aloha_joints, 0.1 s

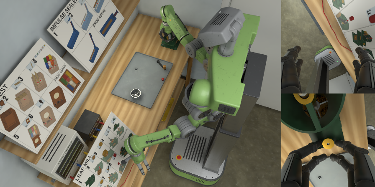R joints 36 -4 75 41 122 146 -74, 453 -461 129, 1 1 -100, -94 35 0, 30, tips 19 -21 146, 18 25 147, -18 11 143, -18 -11 143. L joints 48 -38 92 63 106 164 -157, 310 451 148, 0 0 -100, 82 -58 0, 126, tips 18 74 147, 18 -74 147, -18 -74 147, -18 74 147. Torso joints 753. Base. Camera 37 808 1580, 25 -46 -85, -93 -36 -8
[0.839, -0.659, 1.613, 1.103, 1.856, 2.854, -2.740, 1.00, 0.018, 0.074, 0.147, 0.018, -0.074, 0.147, -0.018, -0.074, 0.147, -0.018, 0.074, 0.147, 0.623, -0.073, 1.307, 0.721, 2.128, 2.554, -1.291, 0.24, 0.019, -0.021, 0.146, 0.018, 0.025, 0.147, -0.018, 0.011, 0.143, -0.018, -0.011, 0.143, 0.753, 0.000, 0.000, 0.000]

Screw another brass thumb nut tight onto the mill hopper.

[0.839, -0.659, 1.613, 1.103, 1.856, 2.854, -2.740, 1.00, 0.018, 0.074, 0.147, 0.018, -0.074, 0.147, -0.018, -0.074, 0.147, -0.018, 0.074, 0.147, 0.626, -0.107, 1.371, 0.671, 2.150, 2.514, -1.545, 0.23, 0.019, -0.021, 0.146, 0.018, 0.024, 0.147, -0.018, 0.020, 0.146, -0.018, -0.020, 0.146, 0.753, 0.000, 0.000, 0.000]
